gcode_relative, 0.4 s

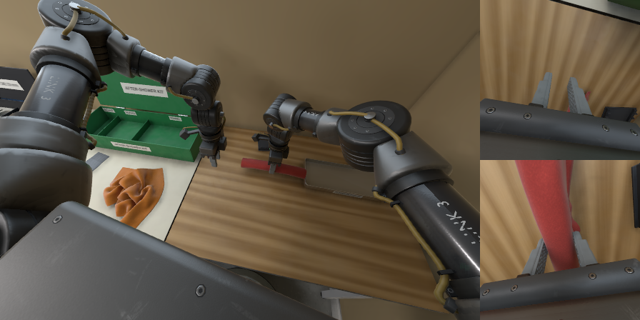R 579 52 863, 0 0 -100, 99 15 0, 42. L 470 254 941, 0 0 -100, 99 15 0, 27. Base. Camera 122 27 1437, 59 22 -77, 35 -94 0

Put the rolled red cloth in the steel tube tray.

T1 G91 G1 X-6.1 Y-63.1 Z32.8 A0.0 B0.0 C0.0 S38.8
